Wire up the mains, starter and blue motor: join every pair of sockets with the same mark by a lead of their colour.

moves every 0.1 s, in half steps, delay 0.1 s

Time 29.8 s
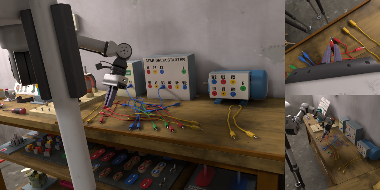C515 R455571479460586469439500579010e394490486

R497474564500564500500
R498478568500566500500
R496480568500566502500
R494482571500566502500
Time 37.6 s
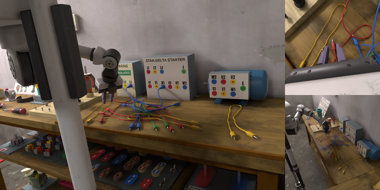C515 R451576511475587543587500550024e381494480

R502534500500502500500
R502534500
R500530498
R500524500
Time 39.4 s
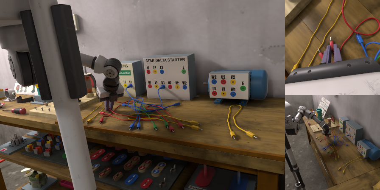C515 R451583510477587545589500546010e381498481

R500460500500526500500
R500464500500530500500
R500470502500528500500
R500482502500518500500
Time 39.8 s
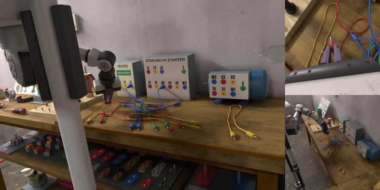C515 R451576510486587548596500528010e375492476

R500492500
hold
R500500500
R504496501
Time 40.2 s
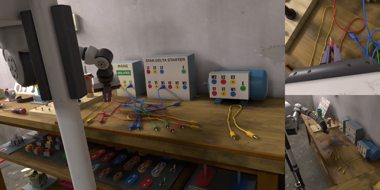C515 R451575510488586549597500525010e374491475

R527478503500510500500
R554460505500520500500
R584450509500530500500
R602452512502534500500
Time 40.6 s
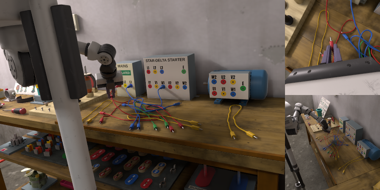C515 R461568511493586550599500513010e379488477

R615460511502536500500
R619470512502536500500e569500537
R621476512502538500500e573508536
R621484512502538500500e574512534
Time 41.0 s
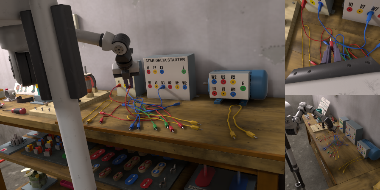C515 R482562514505586551600500491010e390486483

R621492512502538500500
R621506514500538498500
R610528516500540498500
R591548516502538500500
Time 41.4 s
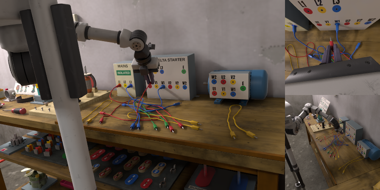C515 R509562517520586547592500461010e409491490

R560556514502528500500
R531552510502518500500
R509534506
hold
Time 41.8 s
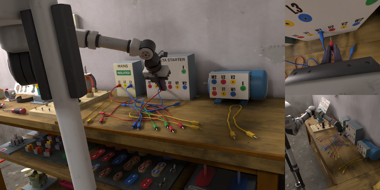C515 R518572519527585545585500448010e415498493

hold
hold
R509496506500500498500
R520494510
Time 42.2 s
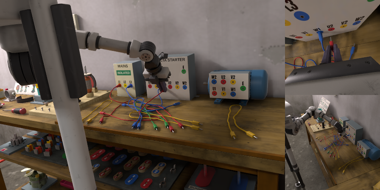C515 R518572519527585545585500448010e415498493

R523494512502500500500
R515498511
R509498513
R506500511
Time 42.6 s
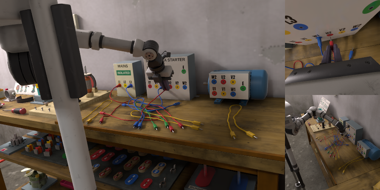C515 R522571521528585545585500448010e418498493

R506500511
R506500511
R509500514
R509502516
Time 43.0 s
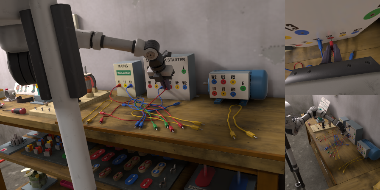C515 R523571523528585545585500448010e419499493

R510502518502500498500
R512502520
R513504524504500497500
R513504524
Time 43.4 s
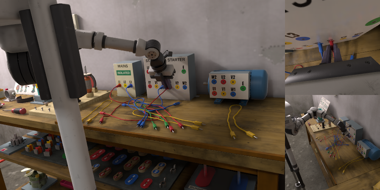C515 R524571525528585545585500448010e421499494

R515504525
hold
R509504516
R504502509504500497500
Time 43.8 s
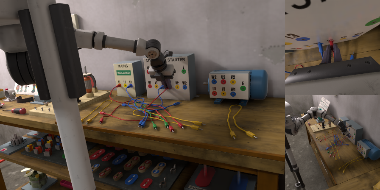C515 R524571525527585545585500448010e421499494

R504502507502500498500
hold
hold
hold
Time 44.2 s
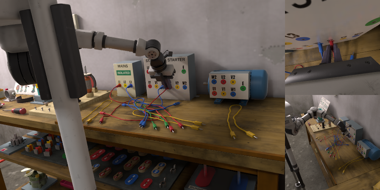C515 R524571525528585545585500447010e420499494

hold
hold
hold
R504502507502500500514
hold
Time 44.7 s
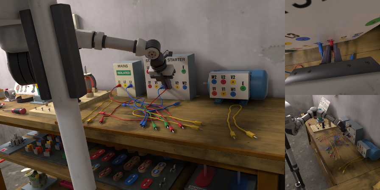C515 R524571525528585545585500447010e420499494

hold
hold
hold
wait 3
R497490495500496498500
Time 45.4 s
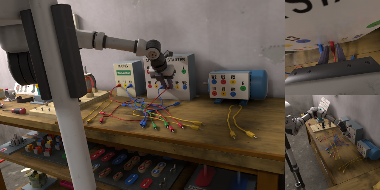C515 R525571526528585546585500447024e421499494

R487472484500486498500
R468458474500474500500
R449450470498462500500
R429458474498450500500e480468490
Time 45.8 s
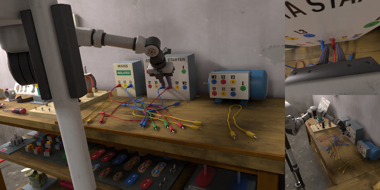C515 R522567524524584548590500456024e420496493

R411472484498440500500
R400492492498434500500
R392506502496430501500
R389520506496430501500
